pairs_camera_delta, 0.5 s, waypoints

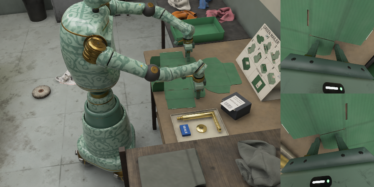R 343 1 1884, 8 70 71, -4 -71 70, 51. L 328 -249 2167, 8 80 60, -4 -60 80, 51. Base. Camera 1282, -6 -75 -66

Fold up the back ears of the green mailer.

R: position x=+0 y=-9 z=+4 rotation rx=+0.7 ry=+0.0 rz=+0.0 grip=-1 | L: position x=+0 y=+4 z=-10 rotation rx=-0.9 ry=+0.0 rz=+0.1 grip=-1 | base forward=+0 left=+0 turn_left=+0.0
